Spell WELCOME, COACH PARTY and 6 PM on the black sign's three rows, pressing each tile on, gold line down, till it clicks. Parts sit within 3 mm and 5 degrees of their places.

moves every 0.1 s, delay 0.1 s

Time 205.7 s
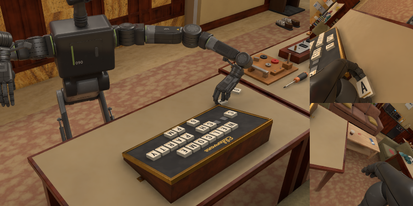C534 R361695553499600500523501403096t515488623i521606624m504606625r487607622l472604602e289680604 L584745620500600500581500558042t515485624i524428625m507428625r490460566l478461559e549685678

Lt501475495i499513497m499513496r500500497l501499498
L500493500499499500500t502476495r500500497l500500498
L500483500499498499500r500500497l500500498
L497471494499490499500r500500497l500500498
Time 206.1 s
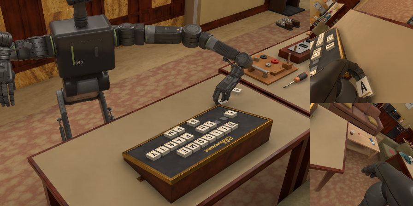C534 R361695553499600500523501403096t515488623i521606624m504606625r487607622l472604602e289680604 L584744620500600500581500558040t515484624i524428625m506428625r490460562l479460555e549685679

L493461484497476498500
L489459471495466497500r500499497l500499498
L486464461494462497500
L484473454494461498500
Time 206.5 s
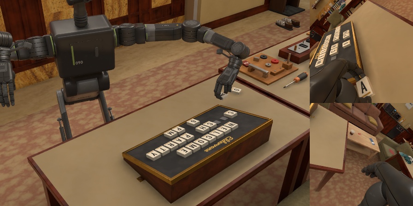C534 R361695553499600500523501403096t515488623i521606624m504606625r487607622l472604602e289680604 L582731613503600497561501579040t515484624i524428625m506428625r491460559l479460553e548682689

L484479449493461499500r499499499l500499499
L484484449492462499500
L484488451492465499500e502493490
L485492454492467500500r500499499e502490482
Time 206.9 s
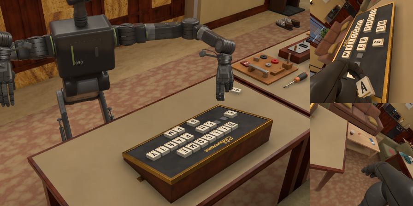C534 R361695553499600500523501403096t515488623i521606624m504606625r487607622l472604602e289680604 L576722594509599491512508599040t515484624i524428625m506428625r490459557l478458551e548681692

L486495454491468500500
L487499455491469501500
L487502455491469501500e500501459
L489507455491469502500e498503453
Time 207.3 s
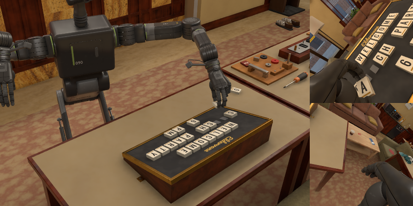C534 R361695553499600500523501403096t515488623i521606624m504606625r487607622l472604602e289680604 L571719575514598485468519593040t515484624i524429625m506428625r490458556l478458551e548677683

L492512465493476501500e497504461
L497512478496487501500e497503475
L500510491499495500500e498503487
hold
